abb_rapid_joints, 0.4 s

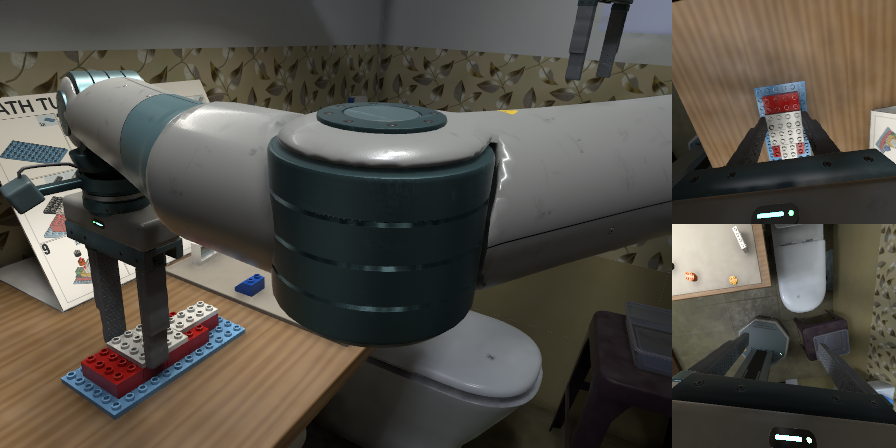R joints 123 41 -83 123 -53 99 -93, 407 -167 323, 0 0 -100, 0 -100 0, 128. L joints 78 80 -78 85 -92 90 -71, 519 660 39, 0 0 -100, 97 24 0, 63. Torso joints 680. Camera 31 829 385, 66 -65 -38, -68 -73 5
T_ROB_R: MoveAbsJ [123.2,40.9,-82.8,122.5,-52.8,99.5,-93.5], vmax, fine, tool0;
T_ROB_R: g_MoveTo 128.0;
T_ROB_L: MoveAbsJ [77.9,79.7,-77.5,85.1,-92.4,90.2,-71.0], vmax, fine, tool0;
T_ROB_L: g_MoveTo 62.8;
Set_torso [679.5];

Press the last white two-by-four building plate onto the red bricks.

T_ROB_L: MoveAbsJ [77.8,79.6,-77.5,84.9,-92.4,90.2,-71.1], vmax, fine, tool0;
T_ROB_L: g_MoveTo 73.8;
